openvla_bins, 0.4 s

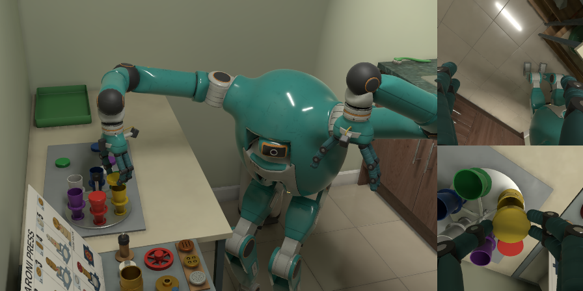R -299 87 1421, -4 87 49, 74 36 -57, 42, tips 0 -30 145, 12 28 147, -12 30 147. L 297 64 1150, -5 87 48, -84 -30 45, 126, tips 0 75 145, 12 -74 147, -12 -74 147. Base. Camera 1692, 5 -87 -49

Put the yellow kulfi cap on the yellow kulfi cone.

132 138 140 128 128 128 54 128 128 128 128 128 128 128 128 128 128 128 128 128 128 128 255 128 128 128 128 128 128 128 128 128 128 128 128
